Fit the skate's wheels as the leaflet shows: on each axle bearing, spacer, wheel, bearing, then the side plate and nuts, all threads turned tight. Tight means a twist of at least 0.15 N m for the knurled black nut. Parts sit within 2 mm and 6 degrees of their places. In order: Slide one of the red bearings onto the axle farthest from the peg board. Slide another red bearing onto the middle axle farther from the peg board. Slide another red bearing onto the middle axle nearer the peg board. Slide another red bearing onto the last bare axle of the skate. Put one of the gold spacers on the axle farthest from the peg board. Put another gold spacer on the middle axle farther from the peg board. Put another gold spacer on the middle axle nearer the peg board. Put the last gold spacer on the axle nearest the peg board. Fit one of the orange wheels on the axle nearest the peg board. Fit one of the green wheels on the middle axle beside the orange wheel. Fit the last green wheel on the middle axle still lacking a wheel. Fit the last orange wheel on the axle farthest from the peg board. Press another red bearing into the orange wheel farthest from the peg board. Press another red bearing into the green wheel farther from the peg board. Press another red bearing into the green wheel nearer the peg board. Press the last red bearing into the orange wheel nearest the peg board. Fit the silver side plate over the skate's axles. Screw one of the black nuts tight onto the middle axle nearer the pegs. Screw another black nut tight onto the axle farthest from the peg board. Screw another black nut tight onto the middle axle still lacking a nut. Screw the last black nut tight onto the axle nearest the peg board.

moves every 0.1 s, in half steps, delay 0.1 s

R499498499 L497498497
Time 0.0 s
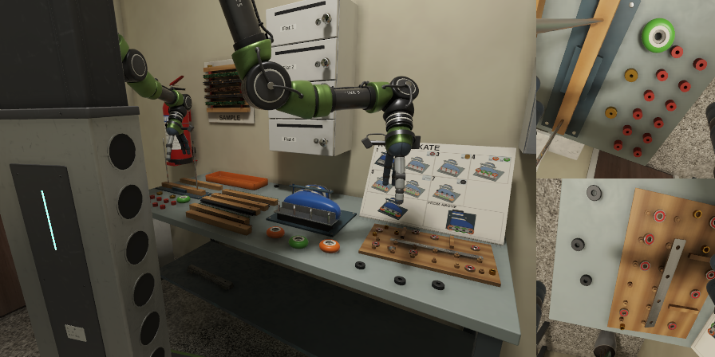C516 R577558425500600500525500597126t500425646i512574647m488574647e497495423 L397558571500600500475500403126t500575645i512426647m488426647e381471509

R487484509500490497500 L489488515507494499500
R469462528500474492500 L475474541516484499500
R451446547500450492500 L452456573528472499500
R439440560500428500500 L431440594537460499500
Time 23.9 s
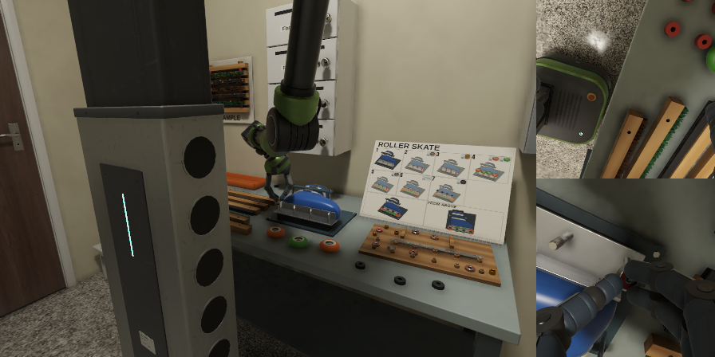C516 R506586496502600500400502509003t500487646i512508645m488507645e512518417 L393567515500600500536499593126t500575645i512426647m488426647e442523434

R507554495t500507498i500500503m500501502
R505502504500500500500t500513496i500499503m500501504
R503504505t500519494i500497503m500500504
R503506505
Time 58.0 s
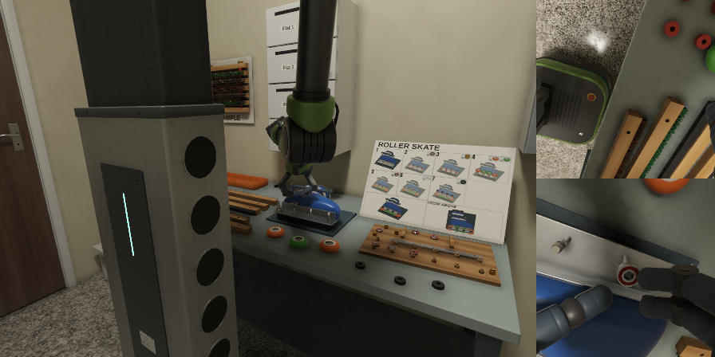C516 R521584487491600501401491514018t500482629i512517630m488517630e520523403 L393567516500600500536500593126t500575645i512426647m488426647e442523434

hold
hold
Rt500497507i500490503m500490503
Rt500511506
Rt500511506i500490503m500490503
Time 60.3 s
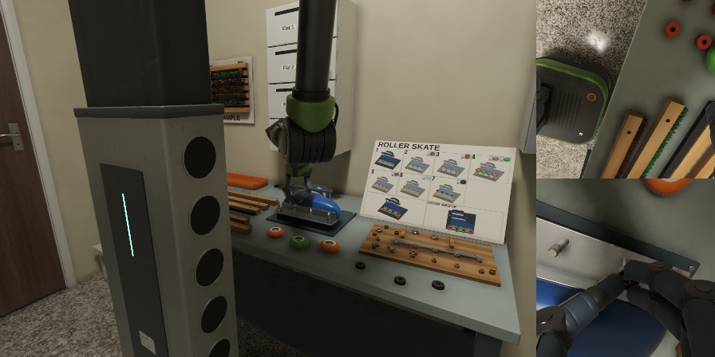C516 R521586487491600502401491514000t500491645i512508646m488507646e520523403 L393567515500600500536500593126t500575645i512426647m488426647e442523434

R502534494m500503502
Rt500501500i500502502
hold
hold
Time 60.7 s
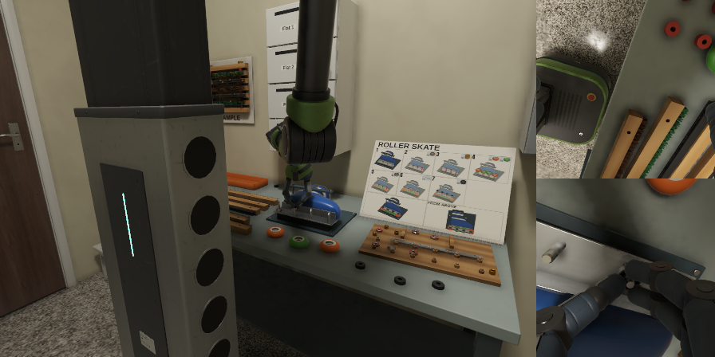C516 R521589487491600502401491514000t500492645i512508647m488508646e520523403 L393568515500600500536500593126t500575645i512426647m488426647e442523434

hold
R501522496498500496500
R498528496498500490500
R498534496497500485500
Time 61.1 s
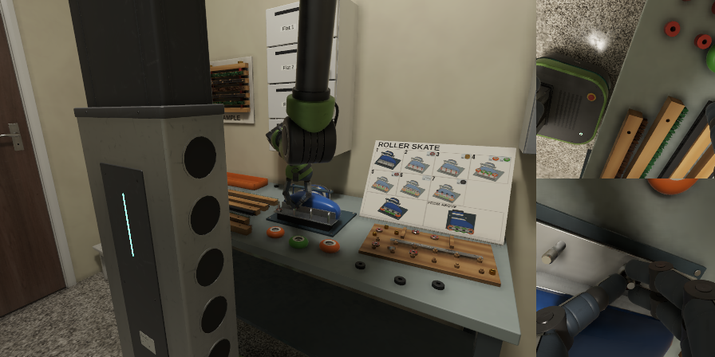C516 R521589487491600502401491514000t500492645i512508647m488509647e520523403 L393567515500600500536500593126t500575645i512426647m488426647e442523434

R498538496496500483500t500499500i500500499m500499500
R500540497t500499501
R501540496i500501500m500500501
R504538495i500501502m500501502
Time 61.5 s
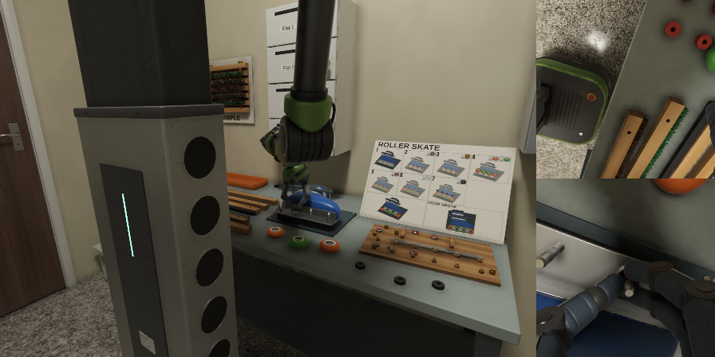C516 R520592487499600500401499514000t500490646i512508645m488507646e518522405 L393568515500600500536500593126t500575645i512426647m488426647e442523434

R504536495i500502504m500503503
Rt500502499i500502504m500504504
hold
R505530494t500502499i500503502m500503502
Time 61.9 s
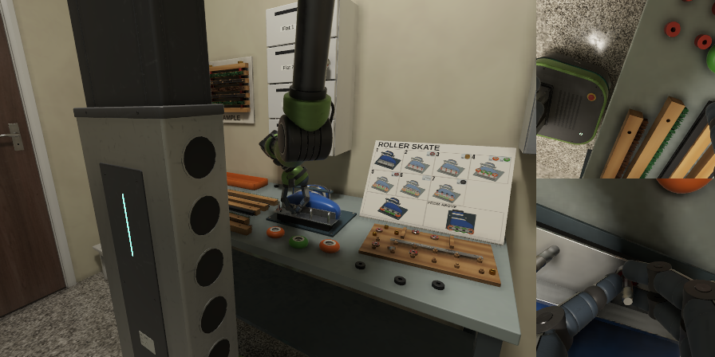C516 R520594487499600501401499514000t500489646i512506646m488506645e518522406 L393567515500600500536499593126t500575645i512426647m488426647e442523434

Rt500504498i500505502m500506502
Rt500505498i500508503m500509503
R505526494t500489501i500522502m500524502
R504506495t500465500i500525486m500526486
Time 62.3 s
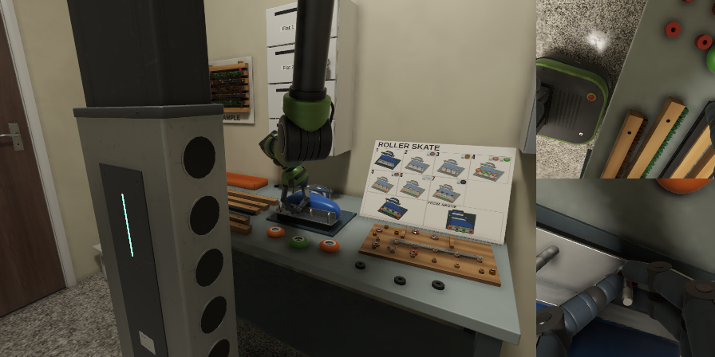C516 R520594487499600500401499514000t500490645i512507645m488506645e518522406 L393567515500600500536500593126t500575645i512426647m488426647e442523434

R501482496
R498454499i500512489m500511489
R498440499i500494495m500493495
R498454496t500504499i500489497m500490497
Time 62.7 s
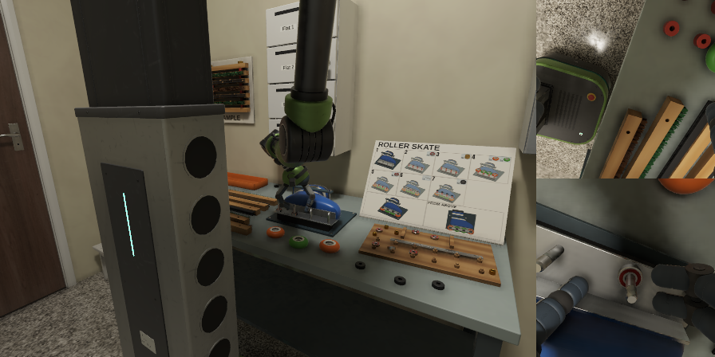C516 R521592487500600500401500514052t500458646i512528632m488528632e518523405 L394568516500600500536500593126t500575645i512426647m488426647e442523434

Rt500522497i500484495m500485495
Rt500505491i500496500m500496500
Rt500505484
Rt500499486
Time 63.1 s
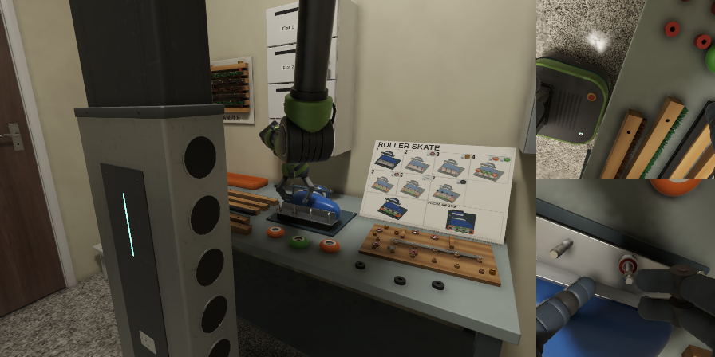C516 R520586486500600500401500514030t500468641i512515629m488515629e518523404 L393567515500600500536500593126t500575645i512426647m488426647e442523434

Rt500506492
Rt500509497
Rt500512499
Rt500507497i500494498m500495498
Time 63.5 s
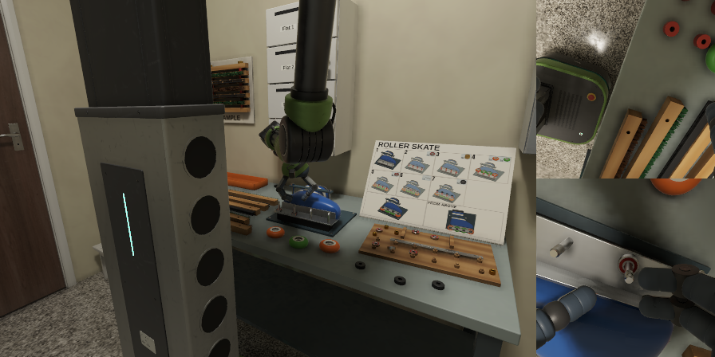C516 R520586486500600500401500514028t500472630i512517631m488517630e518522404 L393567516500600500536500593126t500575645i512426647m488426647e442523434

Rt500514491i500488494m500489494
R508496491500502500500t500500501i500504500m500504500
R527488471500504500500t500498503
R557482446500512500500
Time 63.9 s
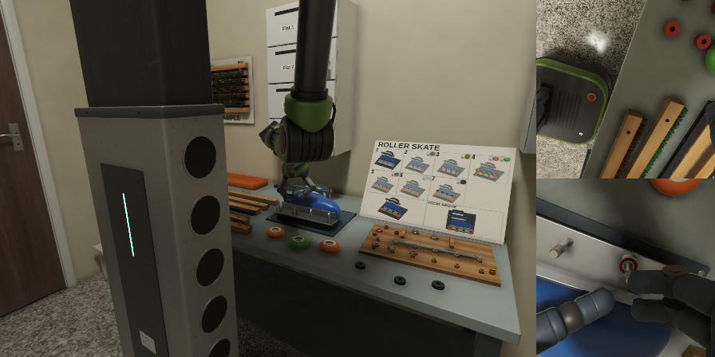C516 R521586486500600499401500514013t500483626i512513628m488513628e519523403 L393567516500600500536500593126t500575645i512426647m488426647e442523434

R590478425501526498500
R617478415501542498500m500502501
R633482414501554498500
R641488420501558498500
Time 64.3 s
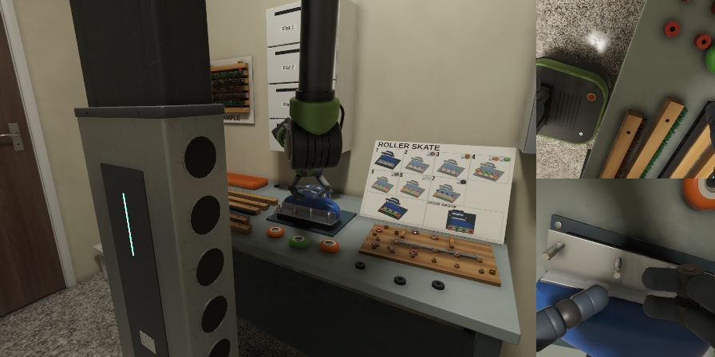C516 R533583476500600500404500527024t500479629i512520630m488520630e522524394 L393567515500600500536500593126t500575645i512426647m488426647e442523434

R646494424501560498500
R649498430501562498500
R652502435501562498500
R654506442500562497500
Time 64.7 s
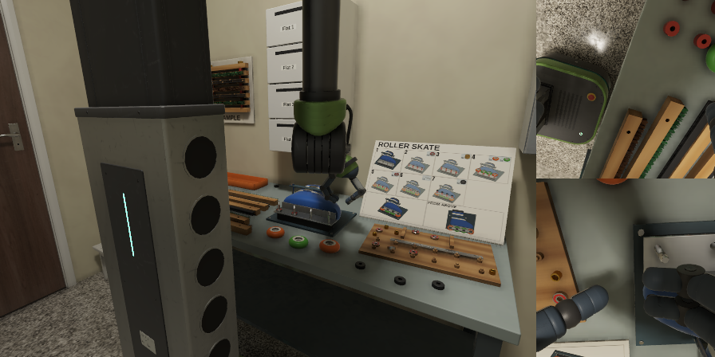C516 R558581463500600501418499558024t500479630i512520630m488520631e523525389 L393567515500600500536500593126t500575645i512426647m488426647e442523434

R656510446500560497500
R656516452500560497500
R657522457498562499500
R659530464497560500500
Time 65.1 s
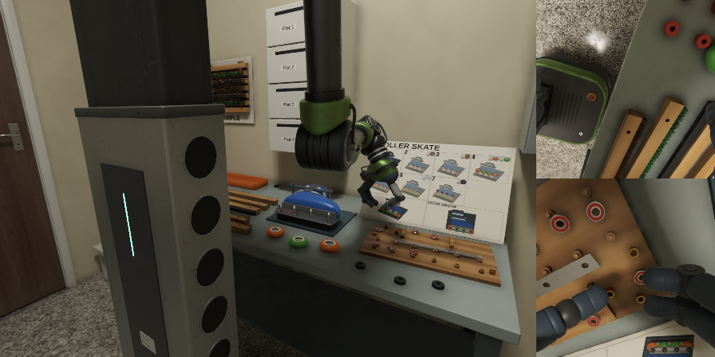C516 R587583453500600502448499585024t500479630i512520630m488520631e531524397 L393567515500600500536500593126t500575645i512426647m488426647e442523434

R658540474497558500500
R648546484497550500500
R622550496498534499500
R588544504498520499500
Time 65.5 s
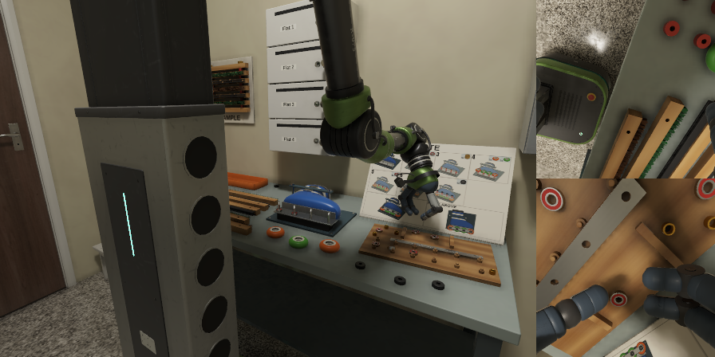C516 R613591449499600500478500598024t500479630i512520630m488520631e550517409 L394567515500600500536500593126t500575645i512426647m488426647e442523434

R549528505
R519510503
R501500498501500498500
hold
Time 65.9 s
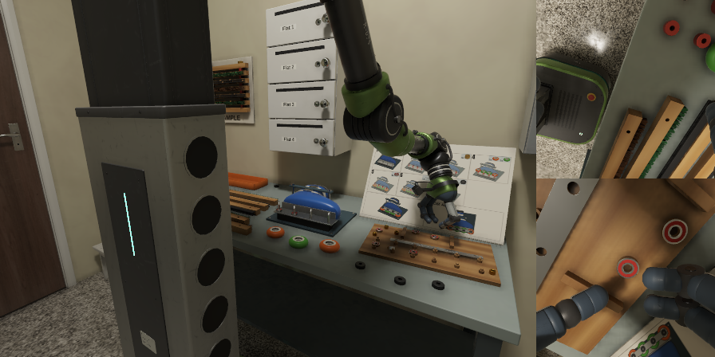C516 R622595449499600499484501599024t500479630i512520630m488520631e557513413 L394567515500600500536500593126t500575645i512426647m488426647e442523434

hold
hold
hold
hold
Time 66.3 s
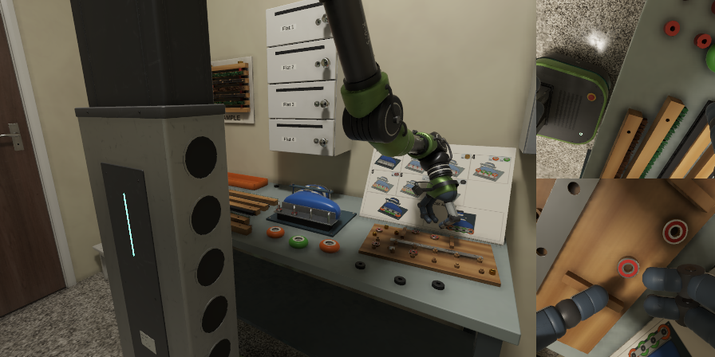C516 R622595449500600500484500599024t500479630i512520630m488520631e556513413 L394567515500600500536500593126t500575645i512426647m488426647e442523434

R499498502
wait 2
R497498500
hold
R498498499
hold
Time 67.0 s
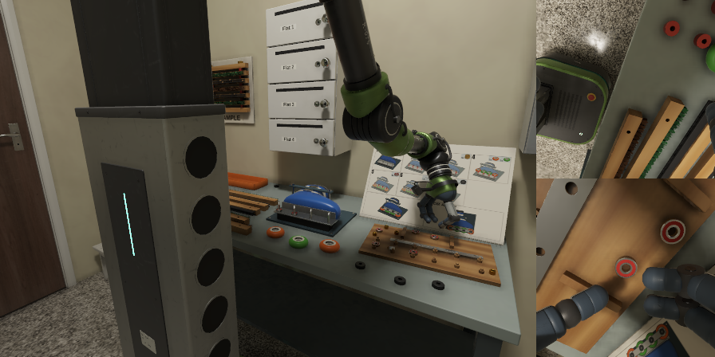C516 R622595450500600500483500599024t500479630i512520630m488520631e556513413 L394567515500600500536500593126t500575645i512426647m488426647e442523434

R498514499
R498536499
R498550499
R500552500
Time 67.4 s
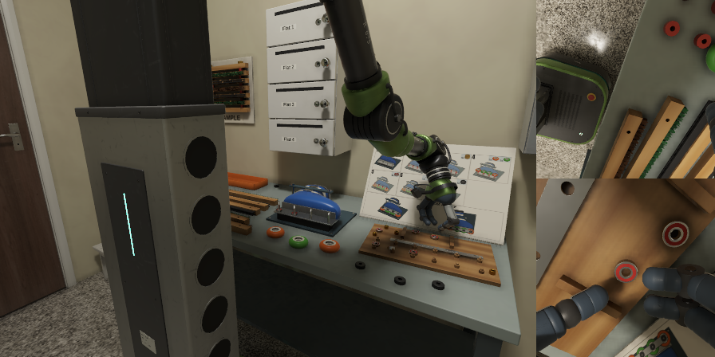C516 R622599450500600500484500599024t500479630i512520630m488520631e557513414 L394567515500600500536500593126t500575645i512426647m488426647e442523434

R500540500
R498530499
R498516499
hold
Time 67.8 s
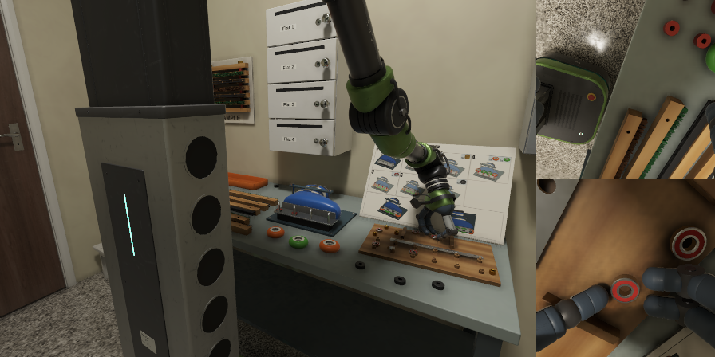C516 R622606450500600500483500599024t500479629i512520630m488520631e561510417 L394567515500600500536500593126t500575645i512426647m488426647e442523434

hold
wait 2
Rt500504500i500495500m500495500
hold
Rt500504500m500495500
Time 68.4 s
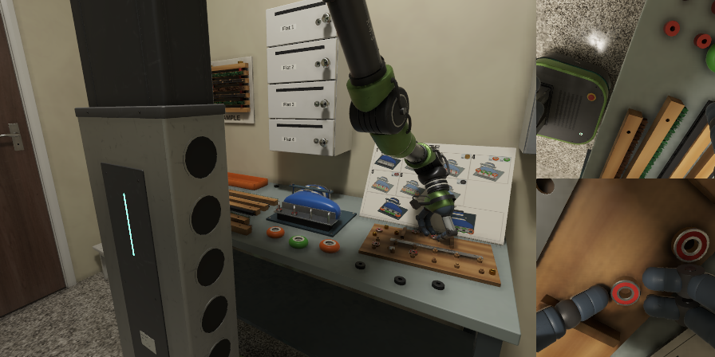C516 R622606450500600500484500599023t500479629i512520630m488519631e561509418 L394567515500600500536500593126t500575645i512426647m488426647e442523434

Rt500504500i500495500m500495500
Rt500504500i500495500m500495500
Rt500504500m500495500
Rt500499500i500498500m500500499
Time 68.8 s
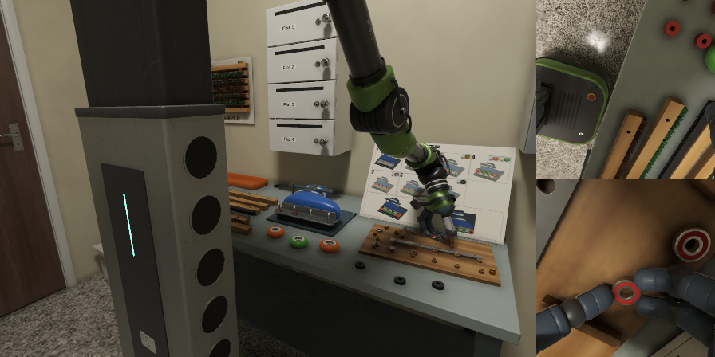C516 R622606450500600500484500599014t500483629i512514630m488514631e561509418 L394567515500600500536500593126t500575645i512426647m488426647e442523434

Rt500502499i500499499m500498499
Rt500505497i500497498m500496497
Rt500508496i500495497m500494497
R498494499
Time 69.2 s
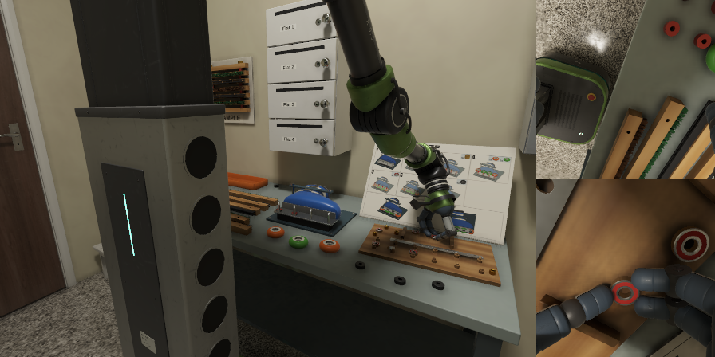C516 R622606450500600500483500599013t500483629i512513630m488513631e561509418 L394567515500600500536500593126t500575645i512426647m488426647e442523434

R498478499
R492452501500496500500t500504498
R476420506500488500500t500505498
R449398514500476500500
